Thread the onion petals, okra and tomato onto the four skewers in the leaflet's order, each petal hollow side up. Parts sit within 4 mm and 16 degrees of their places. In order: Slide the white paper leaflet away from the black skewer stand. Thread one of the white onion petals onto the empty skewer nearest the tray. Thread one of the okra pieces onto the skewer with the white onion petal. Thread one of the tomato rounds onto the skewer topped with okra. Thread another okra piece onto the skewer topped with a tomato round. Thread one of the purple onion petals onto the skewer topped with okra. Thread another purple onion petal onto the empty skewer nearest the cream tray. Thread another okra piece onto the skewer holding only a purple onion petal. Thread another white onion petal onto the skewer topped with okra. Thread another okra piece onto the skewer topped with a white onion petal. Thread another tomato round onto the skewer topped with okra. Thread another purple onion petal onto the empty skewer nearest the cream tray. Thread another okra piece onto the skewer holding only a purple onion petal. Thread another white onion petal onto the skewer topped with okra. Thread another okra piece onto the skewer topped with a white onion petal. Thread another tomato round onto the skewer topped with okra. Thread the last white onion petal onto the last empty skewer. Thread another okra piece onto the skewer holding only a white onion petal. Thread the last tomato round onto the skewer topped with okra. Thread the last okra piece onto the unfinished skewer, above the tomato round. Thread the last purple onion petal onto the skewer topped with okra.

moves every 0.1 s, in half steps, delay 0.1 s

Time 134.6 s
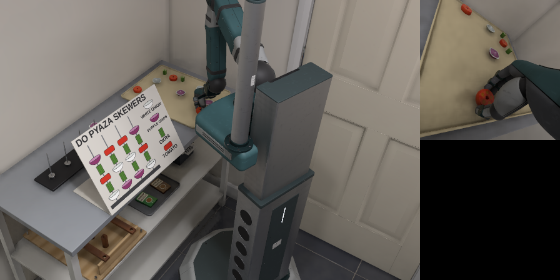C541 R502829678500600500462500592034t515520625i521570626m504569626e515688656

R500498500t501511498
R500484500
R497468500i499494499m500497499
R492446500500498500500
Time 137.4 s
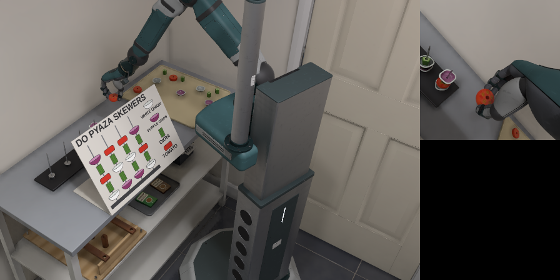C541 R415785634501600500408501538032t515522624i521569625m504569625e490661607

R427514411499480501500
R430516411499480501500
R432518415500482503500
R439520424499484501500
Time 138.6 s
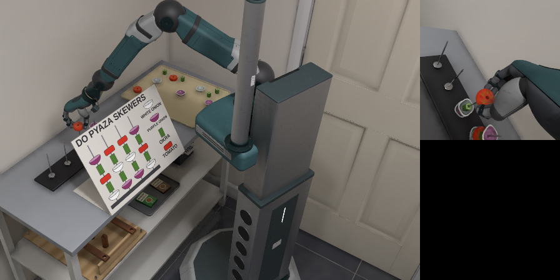C541 R388794602500600500401500514032t515522624i521569625m504569625e475675594

R500510500
R500514500
R500518500
R499524501500500494500
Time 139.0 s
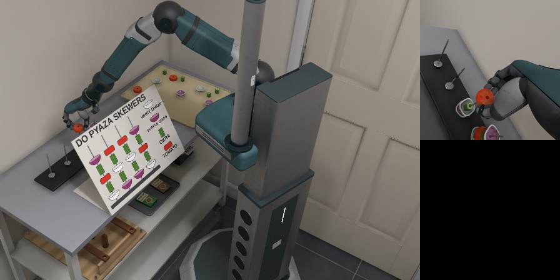C541 R388796602500600500401500514032t515522624i521569625m504569625e474676594

R499528501500500489500
R496534502498500482500
R496538502498500479500
R497540500498500485500
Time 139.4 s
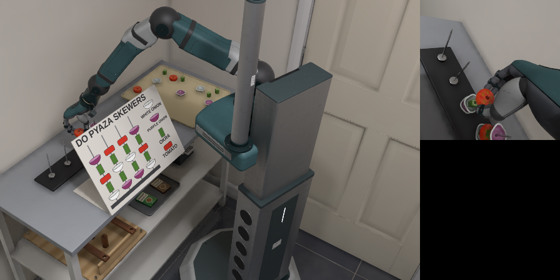C541 R388803602510599499402510514032t515521624i521569625m504569625e471681594

R499534501
R500526500
R500516500500500500500
R500510500
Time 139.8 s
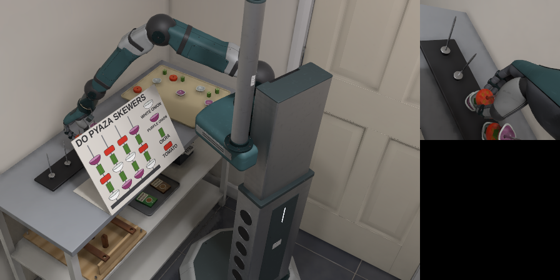C541 R388809602515599498402515514032t515521624i521569625m504568625e468688595

hold
hold
R500498500t500507499i499496499m500498499
R500498500t500502500i500498500m500499500
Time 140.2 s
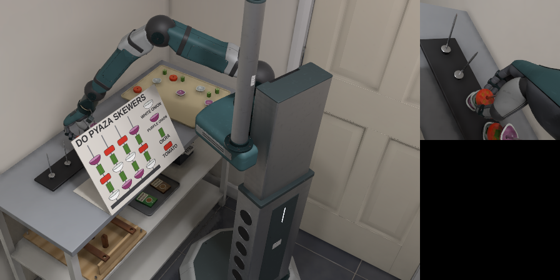C541 R388810602515599498402515514032t515521624i521569625m504568625e468689595

R500496500t500499500i500501500m500501500
R500492500t500497500i500503500m500503500
R500482500t500495500i500505500m500505500
R501470501t500486500i500516500m500516500
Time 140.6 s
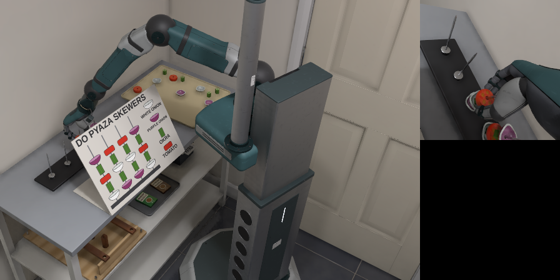C541 R388809602515599498402515514037t515519624i521571625m504570625e468688595

R506462503500500508500t500489500i500514500
R506458505503502517500t500493500
R506456505502502521500t500499500i500503500
R509458508502502518500
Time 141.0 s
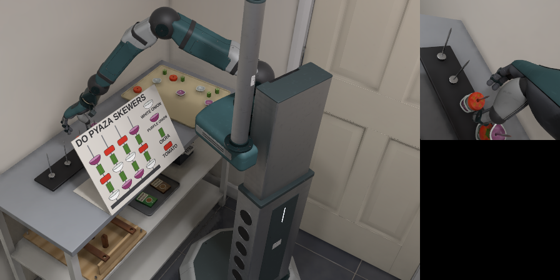C541 R388801603507600499401507515062t515508624i521585625m504585625e471682595

R516456523503504511500
R527454544502508504500
R538464565500514500500
R547480582500516500500
